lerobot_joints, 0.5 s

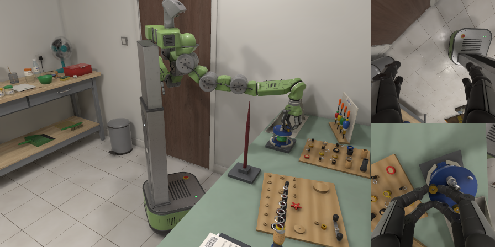R joints 32 49 26 22 41 -120 -103, 596 -518 125, 0 0 -100, -37 93 0, 13, tips 19 -14 146, 18 15 147, -18 5 146, -18 -6 146. L joints 99 -57 92 79 117 151 108, 36 472 124, 0 0 -100, 0 -100 0, 126, tips 18 74 147, 18 -74 147, -18 -74 147, -18 74 147. Torso joints 706. Base. Camera -387 -1713 820, 26 87 -41, 96 -29 -3
{"right_j1.pos": 31.9, "right_j2.pos": 49.1, "right_j3.pos": 26.3, "right_j4.pos": 21.8, "right_j5.pos": 40.8, "right_j6.pos": -119.8, "right_j7.pos": -103.1, "right_grip.pos": 10, "right_thumb_x.pos": 18.8, "right_thumb_y.pos": -13.9, "right_thumb_z.pos": 145.9, "right_index_x.pos": 18.4, "right_index_y.pos": 14.6, "right_index_z.pos": 146.5, "right_middle_x.pos": -18.4, "right_middle_y.pos": 4.7, "right_middle_z.pos": 145.8, "right_ring_x.pos": -18.4, "right_ring_y.pos": -6.4, "right_ring_z.pos": 145.6, "left_j1.pos": 99.2, "left_j2.pos": -57.3, "left_j3.pos": 92.5, "left_j4.pos": 78.7, "left_j5.pos": 117.5, "left_j6.pos": 150.8, "left_j7.pos": 108.3, "left_grip.pos": 100, "left_thumb_x.pos": 18.4, "left_thumb_y.pos": 74.0, "left_thumb_z.pos": 146.6, "left_index_x.pos": 18.4, "left_index_y.pos": -74.1, "left_index_z.pos": 146.5, "left_middle_x.pos": -18.4, "left_middle_y.pos": -74.1, "left_middle_z.pos": 146.5, "left_ring_x.pos": -18.4, "left_ring_y.pos": 74.1, "left_ring_z.pos": 146.5, "t1.pos": 706.4, "forward.pos": 0.0, "left.pos": 0.0, "turn_left.pos": 0.0}

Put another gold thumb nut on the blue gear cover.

{"right_j1.pos": 33.4, "right_j2.pos": 53.4, "right_j3.pos": 25.1, "right_j4.pos": 15.7, "right_j5.pos": 38.2, "right_j6.pos": -115.4, "right_j7.pos": -46.8, "right_grip.pos": 0, "right_thumb_x.pos": 18.7, "right_thumb_y.pos": -5.3, "right_thumb_z.pos": 142.5, "right_index_x.pos": 18.4, "right_index_y.pos": 0.6, "right_index_z.pos": 140.7, "right_middle_x.pos": -18.4, "right_middle_y.pos": -7.3, "right_middle_z.pos": 139.8, "right_ring_x.pos": -18.4, "right_ring_y.pos": 5.4, "right_ring_z.pos": 139.6, "left_j1.pos": 99.2, "left_j2.pos": -57.9, "left_j3.pos": 93.6, "left_j4.pos": 78.4, "left_j5.pos": 116.9, "left_j6.pos": 151.4, "left_j7.pos": 107.8, "left_grip.pos": 100, "left_thumb_x.pos": 18.4, "left_thumb_y.pos": 74.0, "left_thumb_z.pos": 146.6, "left_index_x.pos": 18.4, "left_index_y.pos": -74.1, "left_index_z.pos": 146.5, "left_middle_x.pos": -18.4, "left_middle_y.pos": -74.1, "left_middle_z.pos": 146.5, "left_ring_x.pos": -18.4, "left_ring_y.pos": 74.1, "left_ring_z.pos": 146.5, "t1.pos": 702.7, "forward.pos": -0.1, "left.pos": 0.0, "turn_left.pos": 0.0}
